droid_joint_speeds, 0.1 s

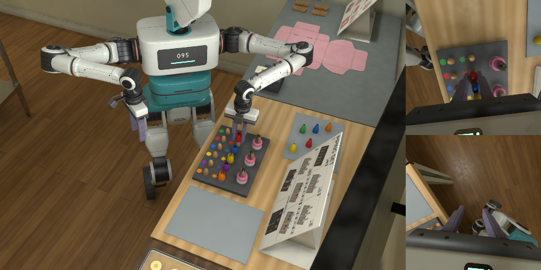R joints 124 52 -109 118 -69 88 132, 381 -220 175, 0 0 -100, -94 -34 0, 57. L joints 102 49 -105 121 93 -81 35, 382 192 61, 0 0 -100, 57 82 1, 26. Torso joints 296. Base. Camera 1446 -227 1223, -68 17 -71, 22 98 2

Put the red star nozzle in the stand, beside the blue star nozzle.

[0.00, 0.01, 0.00, 0.01, 0.00, 0.00, 0.00, 0.55, -0.14, 0.00, -0.07, 0.00, -0.17, 0.11, 0.03, 1.00, 0.000, 0.000, 0.000, 0.00]
